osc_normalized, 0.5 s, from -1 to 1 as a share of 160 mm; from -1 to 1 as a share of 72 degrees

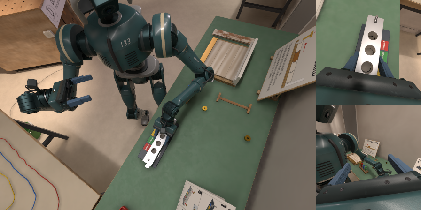R 321 -64 1248, -30 95 -7, 92 31 25, 110. L 442 163 868, 56 -32 -77, -50 -86 0, 54. Base. Camera 597 253 1663, -42 -12 -90, -1 99 -13

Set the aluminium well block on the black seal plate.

[0.000, 0.000, 0.000, 0.000, 0.000, 0.000, -1.00, 0.003, -0.005, -0.012, 0.000, 0.000, 0.000, -0.34, 0.000, 0.000, 0.000]
